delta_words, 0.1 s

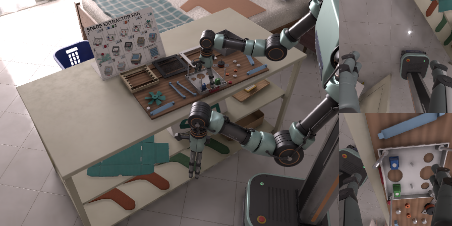R 164 1123 1358, 0 100 1, -44 -1 90, 126, tips 0 -75 145, 12 74 146, -12 74 146. L 84 1021 758, 0 100 0, 20 0 98, 126, tips 0 75 145, 12 -74 147, -12 -74 147. Base. Camera 1214, -1 71 70, 100 2 0

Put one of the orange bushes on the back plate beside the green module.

R right 13 up 13 away 10 ccw 1t500500500i500499500m500499500 L right 0 B500500500
